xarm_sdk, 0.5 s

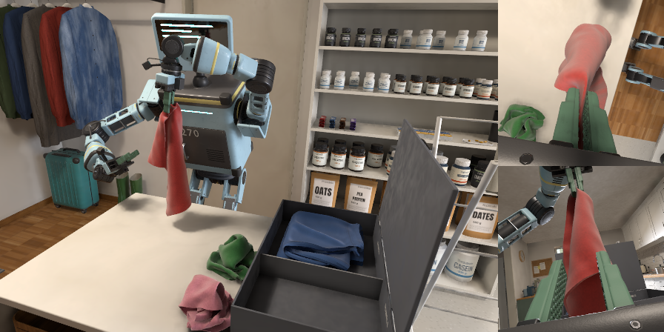R 431 -137 1048, 11 82 56, 99 -14 1, 32. L 461 54 1250, 0 -15 -99, -100 -1 0, 6. Base. Camera 1453 667 1467, -90 -28 -35, -31 95 4
right.set_servo_cartesian([431.2, -137.1, 1047.6, 0.9, -55.7, -99.1])
right.set_gripper_position(247)
left.set_servo_cartesian([461.5, 54.3, 1250.4, -179.8, -8.7, -89.6])
left.set_gripper_position(50)
base.move(0.0, 0.0, 0.0)

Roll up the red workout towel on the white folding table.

left.set_servo_cartesian([461.5, 54.3, 1250.6, -179.8, -8.7, -89.7])
left.set_gripper_position(34)
base.move(0.0, -0.1, 0.0)
